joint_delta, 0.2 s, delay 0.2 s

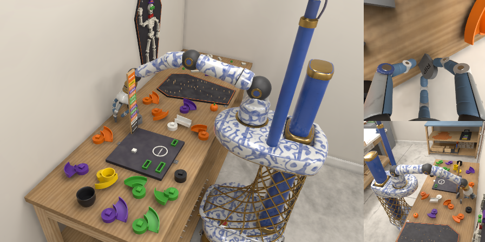R joints 1 72 10 49 9 40 -43, 766 106 43, 32 27 -91, 72 55 42, 42, tips 0 -28 146, 26 14 146, -26 14 146. Torso joints 576. Base. Camera -29 1229 999, 28 -75 -59, -93 -38 5

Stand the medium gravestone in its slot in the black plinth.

R499510500495499495499483t500506498i490495496m510495496 B500500500
